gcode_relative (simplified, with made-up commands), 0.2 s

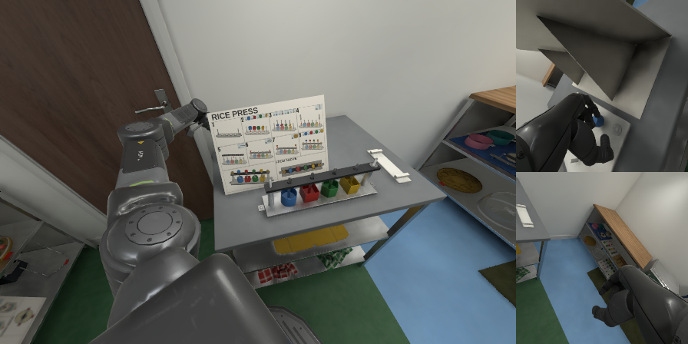R 473 -369 324, 1 0 -100, 100 0 1, 12, tips 14 28 125, 15 66 126, 6 43 74, -10 41 66, -22 39 60. L 387 670 37, 16 9 -98, -51 86 0, 20, tips 17 -23 107, 17 -72 107, 6 -43 74, -10 -40 66, -21 -39 59. Base. Head 50 41. Camera 96 66 519, 42 58 -70, 76 -64 -8

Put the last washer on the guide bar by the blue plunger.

T2 G91 G1 X11.2 Y-4.2 Z0.6 A-0.7 B1.2 C5.5 S26.5
T2 M100 (thumb) -0.1 1.3 0.0
